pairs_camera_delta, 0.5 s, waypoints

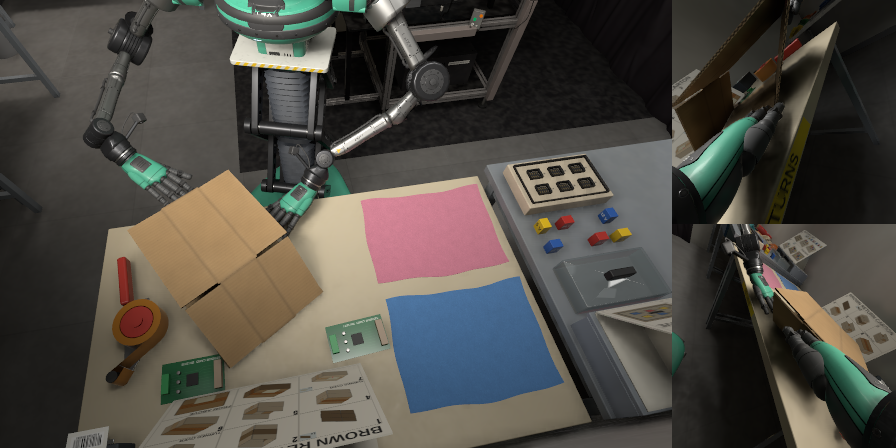R -452 -86 1035, 17 59 79, 86 31 -41, 30, tips 56 104 74, 27 143 97, 4 154 102, -18 145 97, -39 121 88. L -142 -7 1109, -18 67 72, 64 -47 60, 30, tips 56 -104 74, 27 -144 96, 4 -154 100, -18 -145 96, -40 -120 89. Base. Camera 1711, 0 -51 -86

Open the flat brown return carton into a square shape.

R: position x=+0 y=+1 z=-2 rotation rx=+0.0 ry=+0.1 rz=-0.1 thumb thumb_x=+0 thumb_y=+0 thumb_z=+0 index index_x=+1 index_y=-1 index_z=+0 middle middle_x=+0 middle_y=-1 middle_z=+0 ring ring_x=-1 ring_y=+3 ring_z=-3 little little_x=+0 little_y=+2 little_z=-3 | L: position x=+1 y=+1 z=+6 rotation rx=+1.1 ry=+0.6 rz=-0.4 grip=-15 thumb thumb_x=+0 thumb_y=+1 thumb_z=+0 index index_x=-1 index_y=+2 index_z=+2 middle middle_x=+1 middle_y=+9 middle_z=+10 ring ring_x=+0 ring_y=+1 ring_z=+2 little little_x=+0 little_y=-2 little_z=-3
